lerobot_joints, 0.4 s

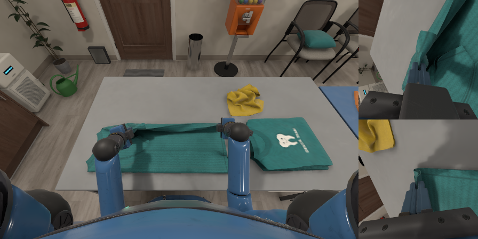R joints 1 -6 130 1 -86 -91, 498 -218 841, 61 1 -79, -79 0 -61, 4. L joints 6 -17 144 4 -81 -77, 445 238 886, 72 0 -70, -66 -31 -68, 4. Torso joints 574. Base. Head 0 56. Camera 101 0 1488, 56 0 -83, 0 -100 0
{"right_j1.pos": 0.9, "right_j2.pos": -6.5, "right_j3.pos": 129.9, "right_j4.pos": 0.9, "right_j5.pos": -85.7, "right_j6.pos": -90.8, "right_grip.pos": 5, "left_j1.pos": 6.2, "left_j2.pos": -16.9, "left_j3.pos": 144.0, "left_j4.pos": 4.4, "left_j5.pos": -81.4, "left_j6.pos": -77.0, "left_grip.pos": 4, "t1.pos": 574.0, "forward.pos": 0.0, "left.pos": 0.0, "turn_left.pos": 0.0, "pan.pos": 0.0, "tilt.pos": 56.0}

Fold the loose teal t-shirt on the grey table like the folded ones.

{"right_j1.pos": 1.1, "right_j2.pos": -10.1, "right_j3.pos": 130.7, "right_j4.pos": 1.1, "right_j5.pos": -80.7, "right_j6.pos": -91.1, "right_grip.pos": 2, "left_j1.pos": 6.4, "left_j2.pos": -24.0, "left_j3.pos": 144.2, "left_j4.pos": 4.2, "left_j5.pos": -74.6, "left_j6.pos": -71.9, "left_grip.pos": 2, "t1.pos": 574.1, "forward.pos": 0.0, "left.pos": 0.0, "turn_left.pos": 0.0, "pan.pos": -0.1, "tilt.pos": 56.0}
